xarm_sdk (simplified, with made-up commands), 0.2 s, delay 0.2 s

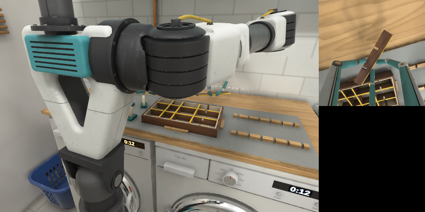R 652 -198 73, -14 1 -99, -72 -69 9, 33, tips 0 -27 199, 17 12 198, -17 12 198. Base. Camera -271 -309 427, 83 36 -43, 40 -92 -2
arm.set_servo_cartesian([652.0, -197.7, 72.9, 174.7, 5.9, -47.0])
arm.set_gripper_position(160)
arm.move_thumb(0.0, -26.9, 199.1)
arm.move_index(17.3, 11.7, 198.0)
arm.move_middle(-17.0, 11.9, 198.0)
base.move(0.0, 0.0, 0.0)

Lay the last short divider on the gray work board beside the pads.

arm.set_servo_cartesian([545.8, -237.2, 81.8, 177.5, 3.4, -21.3])
arm.set_gripper_position(88)
arm.move_thumb(0.0, -19.0, 197.7)
arm.move_index(16.0, 6.3, 197.0)
arm.move_middle(-15.1, 6.2, 197.0)
base.move(-0.1, 0.1, 0.0)
